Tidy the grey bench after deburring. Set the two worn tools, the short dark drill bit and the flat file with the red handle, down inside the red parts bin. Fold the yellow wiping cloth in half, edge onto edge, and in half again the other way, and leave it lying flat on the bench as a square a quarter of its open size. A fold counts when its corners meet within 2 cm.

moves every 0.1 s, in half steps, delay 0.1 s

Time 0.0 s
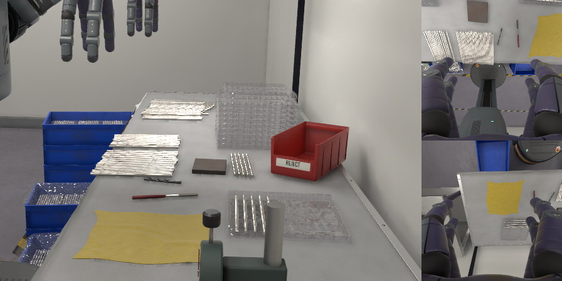C514 R448526521500600500500500600151t522413676i522587676m478587676r478413676e345486524 L458525649500600500500500400151t522588676i522412676m478412676r478588676e410477742

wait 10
R500504500 L500504500
R500516500e500516500 L500516500e500516500
R500532500e500534500 L500532500e500534500
R500544500e500544500 L500544500e501544502
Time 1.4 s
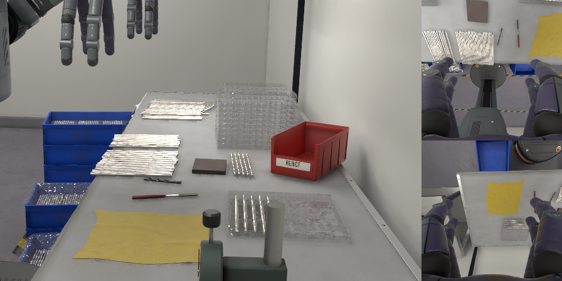C514 R448530521500600500500500600151t522413676i522587676m478587676r478413676e345490524 L458529649500600500500500400151t522588676i522412676m478412676r478588676e410481742

R500552500e499546498 L500552500e502544504
R500546500e499542498 L501546502e501542502
R500536500e500538500 L501536502e500538500
R499536503e500538500 L498536501e500538500
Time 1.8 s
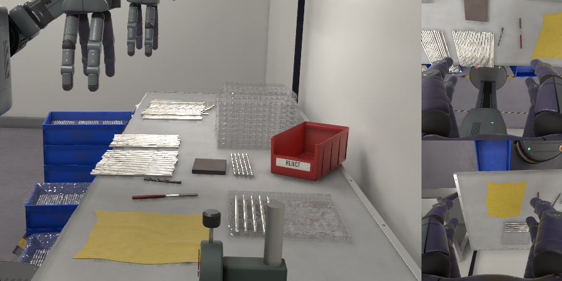C514 R448539521500600500500500600151t522413676i522587676m478587676r478413676e345497524 L458538649500600500500500400151t522588676i522412676m478412676r478588676e411488742

R499538503e500538500 L498538501e500538500
R500538500e500538500 L500538500e500538500
R500536500e500538500 L500536500e500538500
R500530500e501534502 L500530500e499536498
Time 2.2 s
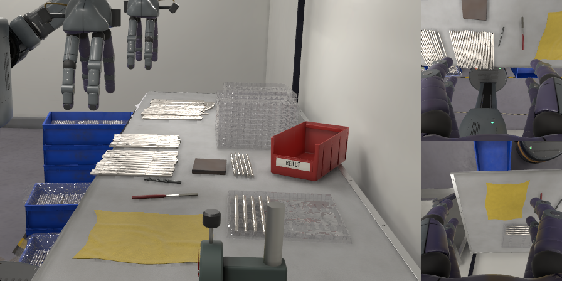C514 R448548521500600500500500600151t522413676i522587676m478587676r478413676e345506524 L458547649500600500500500400151t522588676i522412676m478412676r478588676e411497742

R500516500e502522504 L500514500e496524497
hold
hold
L498502501
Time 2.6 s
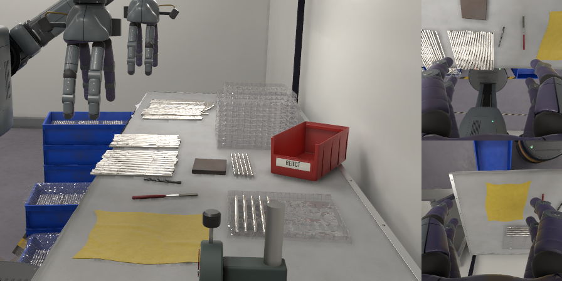C514 R448551521500600500500500600151t522413676i522587676m478587676r478413676e345511524 L458549649500600500500500400151t522588676i522412676m478412676r478588676e410502742

hold
R500500500 Lt500498500i500502500m500502500r500498500
L501512488500498500500t500490500i500510500m500510500r500490500
L504528473500496500500t500488500i500512500m500512500r500488500
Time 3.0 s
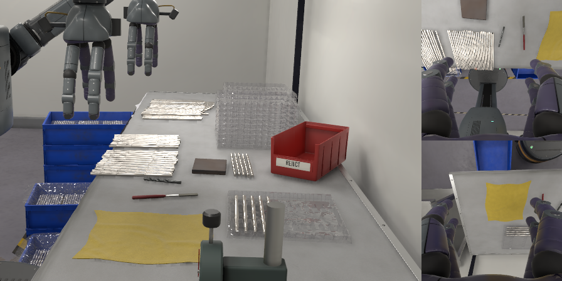C514 R448551521500600500500500600151t522413676i522587676m478587676r478413676e345511524 L458551648500600500501500400148t522584676i522417676m478416676r478584676e411502741

L506538463500496500500t500490500i500511500m500511500r500489500
L504538460500496500500t500493500i500511500m500511500r500489500
L505538462500494500500t500495500i500511500m500511500r500489500
L506538463499494498500t500495500i500511500m500511500r500489500
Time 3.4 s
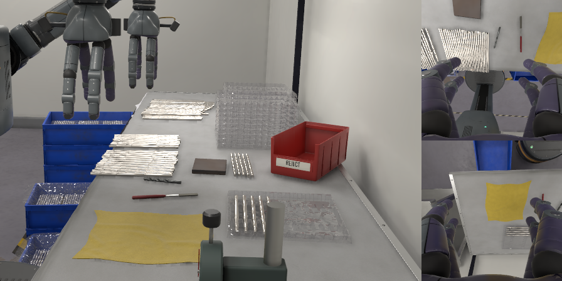C514 R448551521500600500500500600151t522413676i522587676m478587676r478413676e345511524 L459558640500600501504501400123t522572676i522430676m478430676r478570676e413504736

L504538464499496498500t500494500i500511500m500511500r500489500
L504538464500494500500t500492500i500511500m500511500r500489500
L505538462498494501500t500492500i500511500m500511500r500489500
L505536462497496499500t500491500i500511500m500511500r500488500
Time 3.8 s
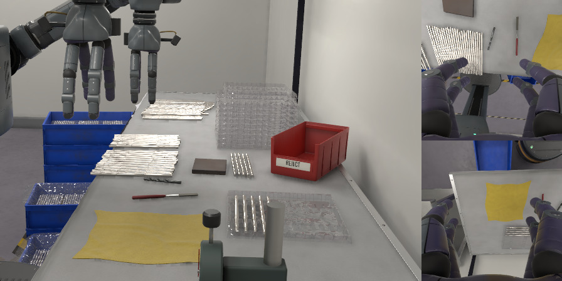C514 R448551521500600500500500600151t522413676i522587676m478587676r478413676e345511524 L461568631499600500509500400098t522562676i522445676m478445676r478555676e417508727

L506536463499496498500t500491499i500512495m500512495r500488495e506508468
L506536463499494498500t500491499i500512489m500512489r500488489e507508465
L503538462500494500500t500491500i500513482m500513482r500487481e508512467
L503538462500496500500t500488494i500511485m500511485r500489485
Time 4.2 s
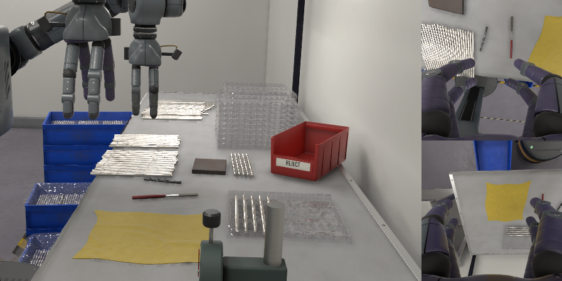C514 R448551521500600500500500600151t522413676i522587676m478587676r478413676e345511524 L462576622499600500513501401069t522551676i522463665m478463665r478537665e419510719

L504538464499496498500t500488489i500510491m500510491r500490491
L506538463499494498500t500489485i500510497m500510497r500490498
L504540464500494500500t500488486i500506499m500506499r500494499
L504542469500494500500t500490492i500505500m500505500r500495500
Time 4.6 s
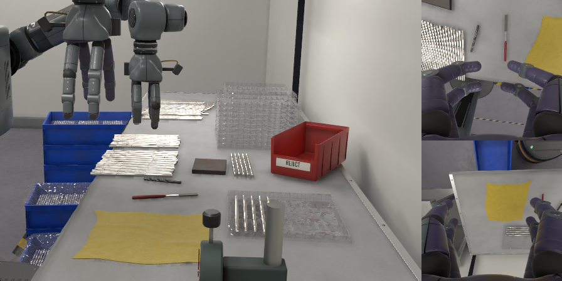C514 R448551521500600500500500600151t522413676i522587676m478587676r478413676e345511524 L463584615500600501517501401043t522536662i522474656m478474656r478526656e421513713

L504542473497496499500t500492496i500505500m500505500r500495500
L504540476497496499500t500495499r500496500
L504536480t500495500
L502536481499498498500t500497500
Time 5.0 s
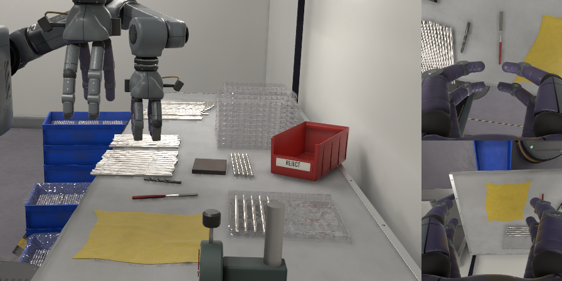C514 R448551521500600500500500600151t522413676i522587676m478587676r478413676e345511524 L464593609499600500520500402028t522526656i522479656m478479656r478521656e422518707

L501538484t500495498i500505497m500505497r500494497
L501538488500498500500t500497500i500501500m500501500r500499500
L502538490t500497499i500505498m500505498r500495498
L501538488499498498500t500499501i500498502m500498502r500503502
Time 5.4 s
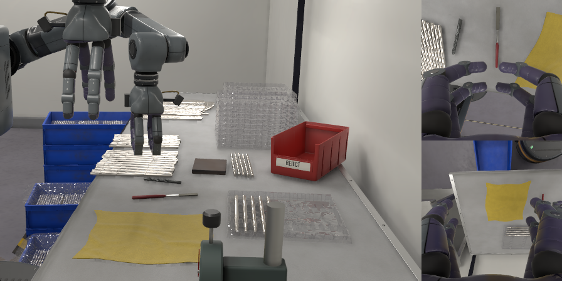C514 R448551521500600500500500600151t522413676i522587676m478587676r478413676e345511524 L465601606499600500521501402020t522521655i522482655m478482655r478518655e424522703

L501538488r500503501
L502538490500498500500
L502538490500496500500i500498500m500498500
L501538488
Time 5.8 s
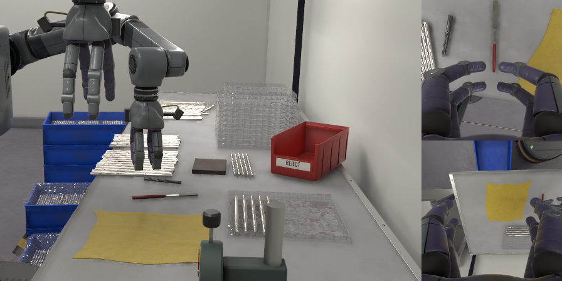C514 R448551521500600500500500600151t522413676i522587676m478587676r478413676e345511524 L465611603500600501523501403021t522520656i522480656m478480656r478521656e425528699

L501524493
L501510497
hold
hold
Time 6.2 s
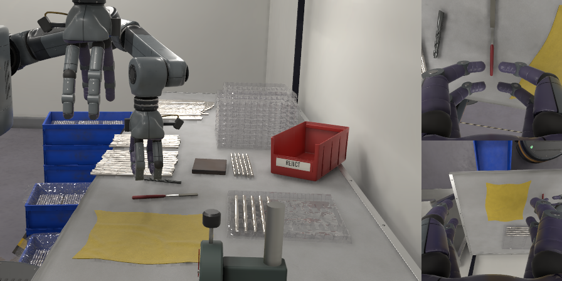C514 R448551521500600500500500600151t522413676i522587676m478587676r478413676e345511524 L465615602500600501524501403022t522520656i522479656m478479656r478521656e425530698

L499524503e500502500
L499548503
L500552500
L500544500
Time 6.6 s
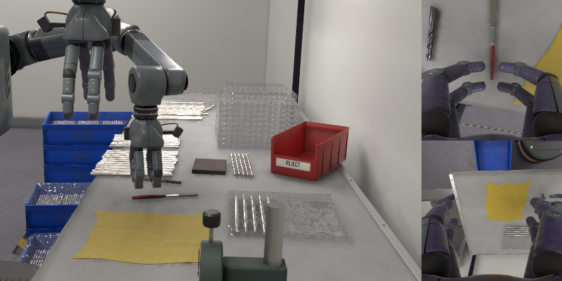C514 R448551521500600500500500600151t522413676i522587676m478587676r478413676e345511524 L465622602500600501524501403022t522520656i522479656m478479656r478521656e425531697

L500532500
L500522500
L500518500
L498516501
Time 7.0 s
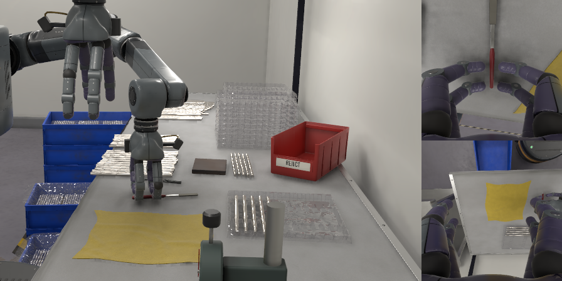C514 R448551521500600500500500600151t522413676i522587676m478587676r478413676e345511524 L465628602500600500524500403022t522520656i522479656m478479656r478521656e426535696

hold
hold
L501508502t500501500
L501510502
L501510502t500501501i500500501m500500501r500500501
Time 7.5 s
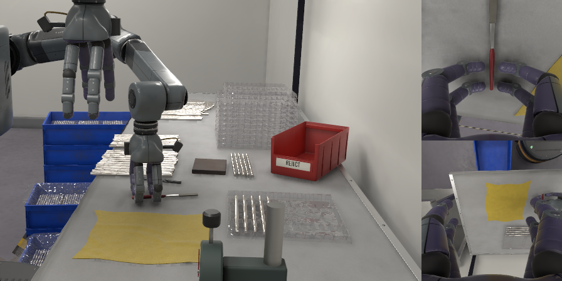C514 R448551521500600500500500600151t522413676i522587676m478587676r478413676e345511524 L465629602500600500524500403022t522520655i522479655m478479655r478521655e426536696

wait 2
L501508502
L501506502t500497501i500504501m500504501r500496501
Lt500496501
Lt500496500i500505500m500505500r500495500
Lt500496500i500505500m500505500r500495500
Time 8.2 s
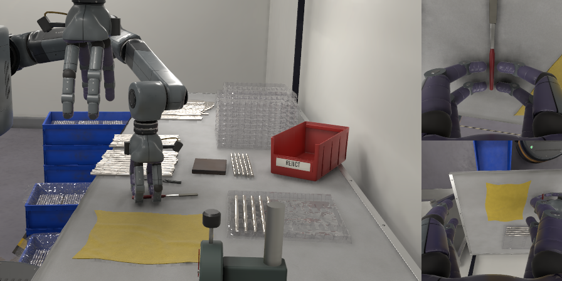C514 R448551521500600500500500600151t522413676i522587676m478587676r478413676e345511524 L465629602500600500524500403015t522517656i522482656m478482656r478517656e426536696

Li500505500m500505500r500495500
Lt500497500i500505500m500505500r500496500
Lt500497500i500504500m500504500r500496500
Lt500497501i500504501m500501501r500500501
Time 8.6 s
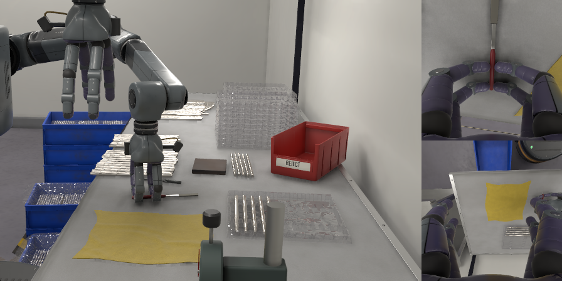C514 R448551521500600500500500600151t522413676i522587676m478587676r478413676e345511524 L465629602500600500524500403005t522513656i522489656m478488656r478512656e426536696

Lt500501500i500501500m500501500r500499500
Lt500500499i500503498m500503498r500497498
Lt500498497i500506496m500506496r500494496
Lt500496498m500507497r500493497
hold
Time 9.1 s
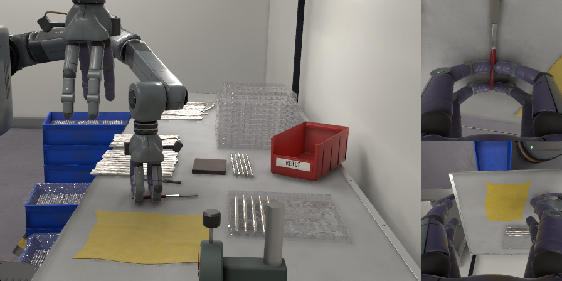C514 R448551521500600500500500600151t522413676i522587676m478587676r478413676e345511524 L465630602500600500524500403004t522513655i522490655m478489655r478512655e426536696

L498496501t500497499m500506498
L498488501
L500480500m500505497
L501476502
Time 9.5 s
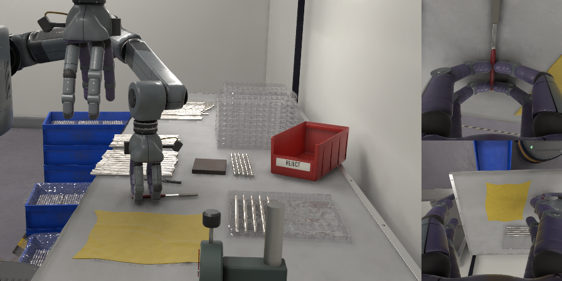C514 R448551521500600500500500600151t522413676i522587676m478587676r478413676e345511524 L465629602500600500524500403003t522512655i522490655m478489655r478511655e426535697

L501468502m500506497
L500460500
L500452500
L500450500
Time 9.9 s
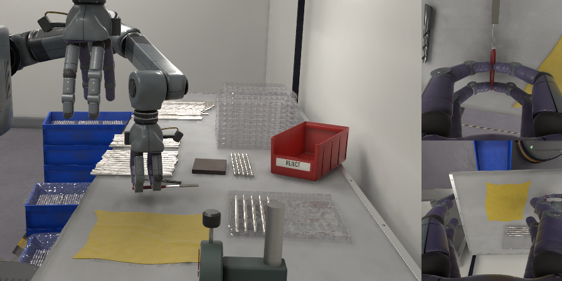C514 R448551521500600500500500600151t522413676i522587676m478587676r478413676e345511524 L465622602500600500524500403003t522512655i522490655m478489655r478511655e425532697

L500468500
hold
L500500500
hold
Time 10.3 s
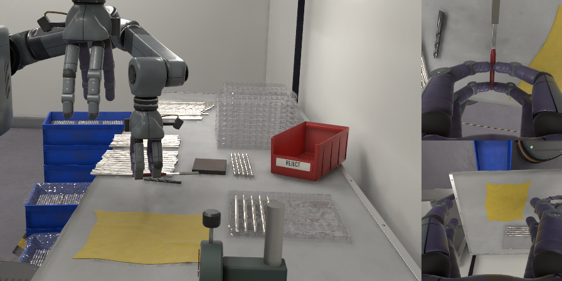C514 R448551521500600500500500600151t522413676i522587676m478587676r478413676e345511524 L465615602500600500524500403003t522512655i522490655m478489655r478511655e425529698

L501496502500498500500
L513484512496486497500
L526470525494474492500m500506496r500494496
L533462530493468490500i500505498
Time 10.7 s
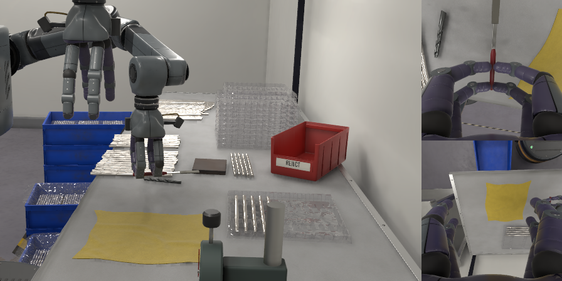C514 R448551521500600500500500600151t522413676i522587676m478587676r478413676e345511524 L466613603501600499528499404003t522512655i522490655m478489655r478511655e425528699

L531460527494466492500
L530462525496468491500e490466525
L531462527496468491500
L531462527496466491500
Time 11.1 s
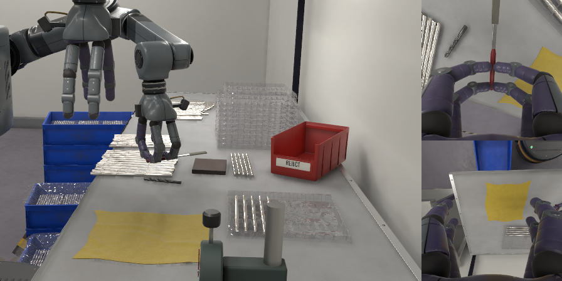C514 R448551521500600500500500600151t522413676i522587676m478587676r478413676e345511524 L474605609509600496551492414003t522512655i522490655m478489655r478511655e424521707

L532462529496466491500t500498499
L531464527494468492500
L531462527493468490500
L531462527495468489500
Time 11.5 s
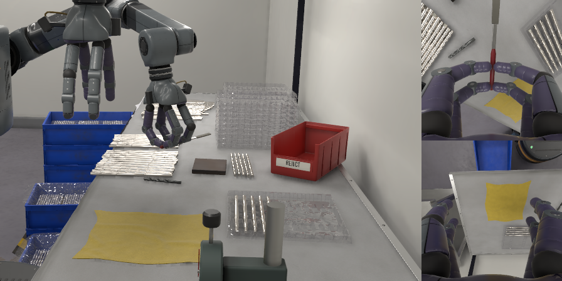C514 R448551521500600500500500600151t522413676i522587676m478587676r478413676e345511524 L482596616518598495572483433003t522512655i522490655m478489655r478511655e421514713

L531462527496468491500
L531464527496466491500
L533462526495466489500
L533462526493468490500i500505497
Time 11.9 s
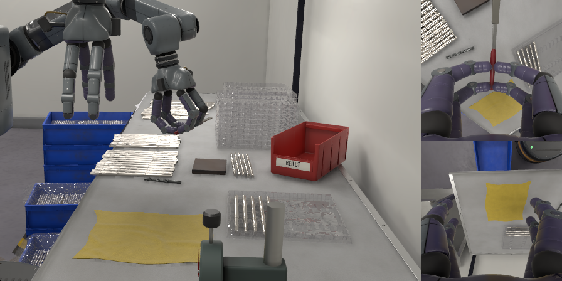C514 R448551521500600500500500600151t522413676i522587676m478587676r478413676e345511524 L490587622526596496586475455003t522512655i522490655m478489655r478511655e419509715

L531462527494468492500
L531466527496468491500
L533468526496468491500e487478496
L534472528496466491500
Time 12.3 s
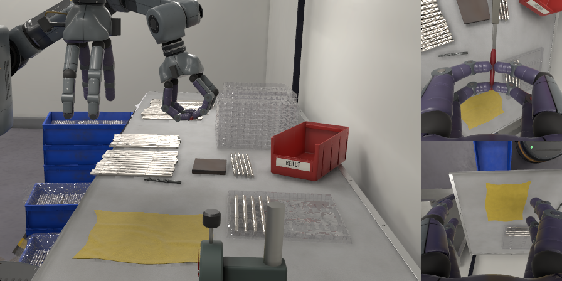C514 R448551521500600500500500600151t522413676i522587676m478587676r478413676e345511524 L496580627533594499592468476003t522512655i522490655m478489655r478511655e417506716

L537474529493466490500
L538478530488470490500
L539480534484472490500
L540484536481472489500
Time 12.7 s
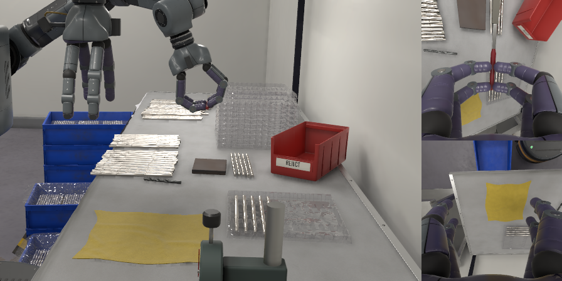C514 R448551521500600500500500600151t522413676i522587676m478587676r478413676e345511524 L505574633539592502592461501003t522512655i522490655m478489655r478511655e415503717

L540488536481474489500
L542492535481474489500
L543496537481474489500
L544496538481474489500
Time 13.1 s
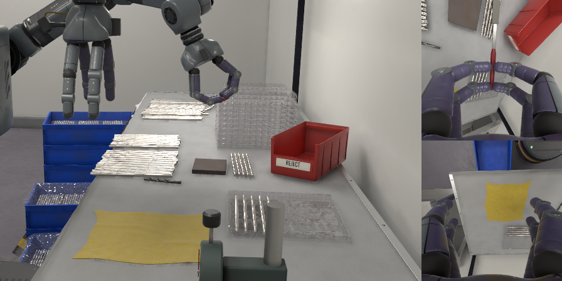C514 R448551521500600500500500600151t522413676i522587676m478587676r478413676e345511524 L514571641546589498586456527003t522512655i522490655m478489655r478511655e415503723

L543496537479474490500
L543496537479472490500
L543496537481472489500e505514522
L545494536481474489500
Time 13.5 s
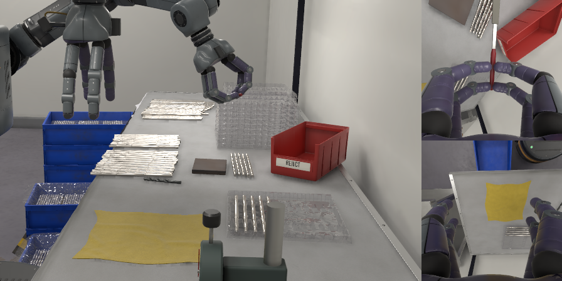C514 R448551521500600500500500600151t522413676i522587676m478587676r478413676e345511524 L524571649554584495574456551003t522512655i522490655m478489655r478511655e415504728

L545496536481474489500
L544496538481474489500
L543496537481474489500e508518521
L544494534481472489500e511522517
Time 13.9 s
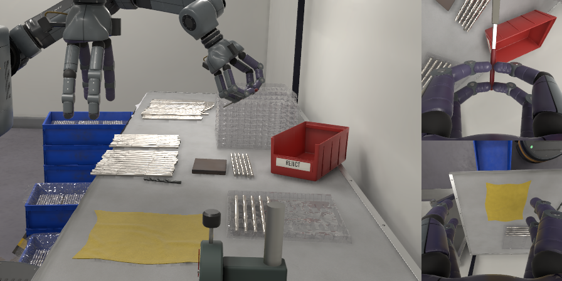C514 R448551521500600500500500600151t522413676i522587676m478587676r478413676e345511524 L535569657561579495558460571003t522512655i522490655m478489655r478511655e416506731

L545496536479472490500e506512508
L543496537479474488500
L543496537480474488500e507514505
L545496536481472489500e511522504
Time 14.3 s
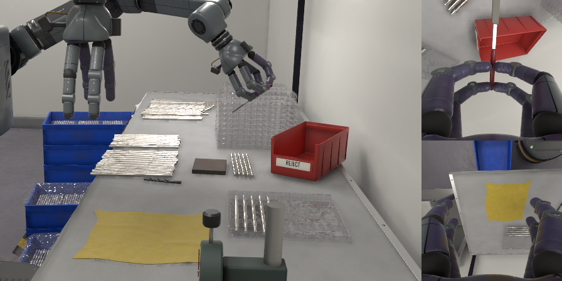C514 R448551521500600500500500600151t522413676i522587676m478587676r478413676e345510524 L545568665568573497538468587003t522512655i522490655m478489655r478511655e418510734

L545496536481472489500e510518497
L544496534481474489500
L543496532481474489500
L544496529481472489500
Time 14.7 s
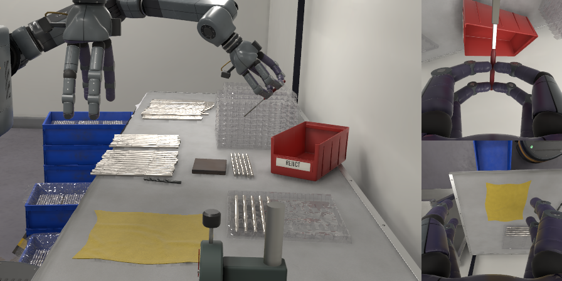C514 R448551521500600500500500600151t522413676i522587676m478587676r478413676e345511524 L555567674574567501517480597003t522512655i522490655m478489655r478511655e420514734

L547498523481474489500
L558504513479476488500e523544470
L568508506476478488500
L567512500479482488500
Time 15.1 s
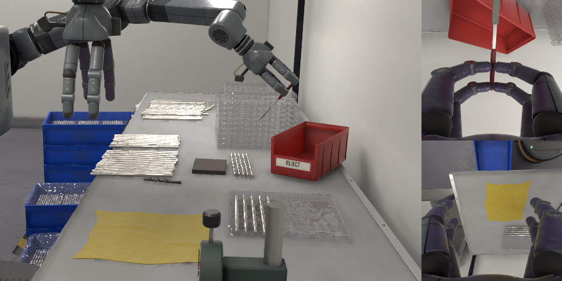C514 R448551521500600500500500600151t522413676i522587676m478587676r478413676e345511524 L568567679578562506494498600003t522512655i522490655m478489655r478511655e425524725

L558508491481486489500
L547508487484488490500
L526504494490492494500
L508500498
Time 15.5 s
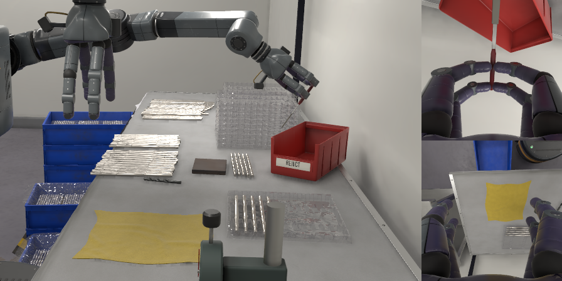C514 R448551521500600500500500600151t522413676i522587676m478587676r478413676e345511524 L580569678581558507484511598003t522512655i522490655m478489655r478511655e428534714

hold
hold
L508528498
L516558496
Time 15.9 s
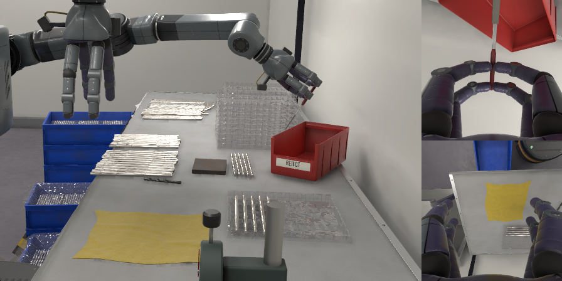C514 R448551521500600500500500600151t522413676i522587676m478587676r478413676e345511524 L581569678582557507483513598003t522512655i522490655m478489655r478511655e428535713

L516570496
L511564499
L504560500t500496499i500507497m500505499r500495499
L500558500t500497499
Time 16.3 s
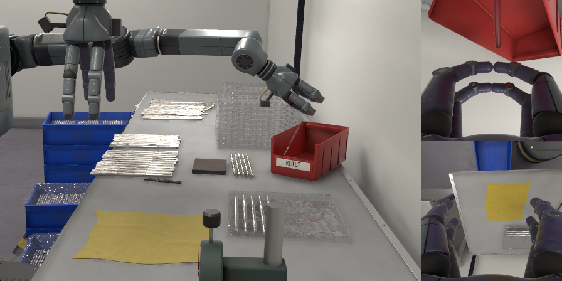C514 R448551521500600500500500600151t522413676i522587676m478587676r478413676e345511524 L584583677582557507483513598000t522511654i522493653m478492653r478508653e429544707

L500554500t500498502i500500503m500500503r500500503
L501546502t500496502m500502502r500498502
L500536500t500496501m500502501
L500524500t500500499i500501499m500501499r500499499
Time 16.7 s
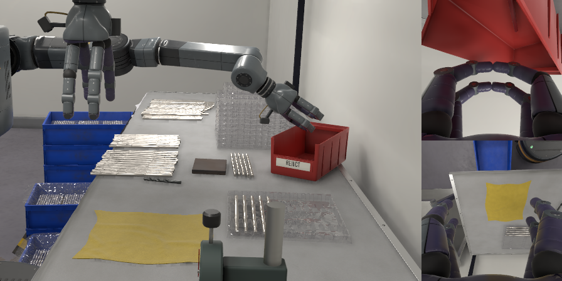C514 R448551521500600500500500600151t522413676i522587676m478587676r478413676e345511524 L584595677582557507483513598000t522509657i522493656m478492656r478509656e430550707

L497512499t500503499i500498499m500498499r500502499
Lt500507499i500493499m500493499r500506499
L500500500t500508500i500490500m500490500r500509500
hold
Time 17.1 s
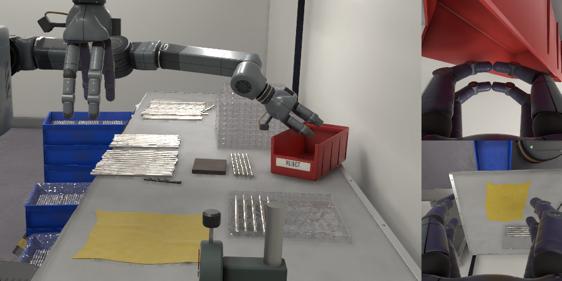C514 R448551521500600500500500600151t522413676i522587676m478587676r478413676e345511524 L584598677582557507483513598002t522512656i522490655m478490656r478511656e430551707

L500500500
Li500498500
hold
hold
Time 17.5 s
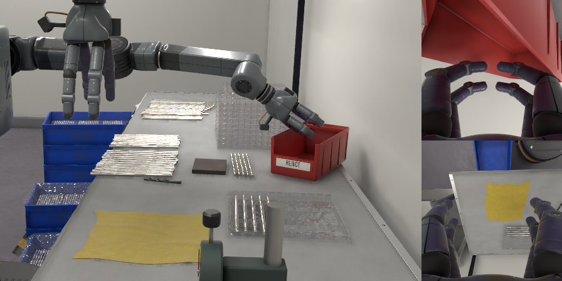C514 R448551521500600500500500600151t522413676i522587676m478587676r478413676e345511524 L584598677582557507483513598016t522518656i522482656m478482656r478518656e430552706

hold
L487482500
L474464502
L470456506503502501500
L469468500509510504500
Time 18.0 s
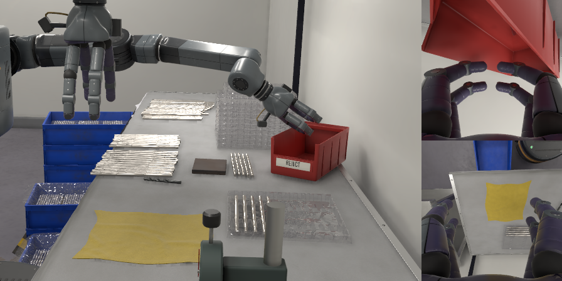C514 R448551521500600500500500600151t522413676i522587676m478587676r478413676e345511524 L581594677582556507483513598017t522518656i522482656m478482656r478518656e430544713

L470480495515518508500
L470490490521524510500
L469494487523526511500
L467494488523524511500
